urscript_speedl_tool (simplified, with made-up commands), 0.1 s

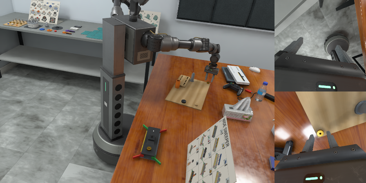R 700 928 1764, 0 100 0, -85 0 53, 42. L 32 783 2306, 0 100 0, 55 0 -83, 110. Base. Camera 975, 4 53 85, 100 -7 0

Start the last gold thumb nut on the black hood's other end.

right: speedl(in_tool([-0.003, -0.005, 0.073, 0.00, 0.00, 0.00]), a=5)
right: rq_move(157)
left: speedl(in_tool([0.000, 0.000, 0.000, 0.00, 0.00, 0.00]), a=5)
left: rq_move(0)
set_base([0.000, 0.000, 0.00])
